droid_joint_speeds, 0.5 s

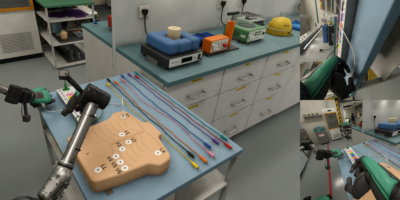R joints 100 40 -54 83 121 -84 12, 535 -68 1029, -53 44 -73, 64 77 0, 5, tips 18 33 107, 18 62 108, 7 43 74, -10 40 66, -21 39 59. L joints 99 63 -83 130 32 -103 41, 526 291 850, 5 68 -73, -100 6 -1, 6, tips 18 -32 106, 18 -62 108, 6 -43 74, -9 -40 66, -21 -39 59. Torso joints 115. Base. Camera 357 -791 1523, 50 68 -53, 82 -57 5

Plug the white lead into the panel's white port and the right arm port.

[0.00, -0.01, 0.00, -0.01, 0.00, 0.00, 0.00, 0.95, 0.000, 0.000, 0.000, 0.000, 0.000, 0.000, 0.000, 0.000, 0.000, 0.000, 0.000, 0.000, 0.000, 0.000, 0.000, -0.04, 0.02, -0.02, -0.01, -0.04, 0.04, 0.02, 0.94, 0.000, 0.000, 0.000, 0.000, 0.000, 0.000, 0.000, 0.000, 0.000, 0.000, 0.000, 0.000, 0.000, 0.000, 0.000, 0.000, 0.000, 0.000, 0.000]
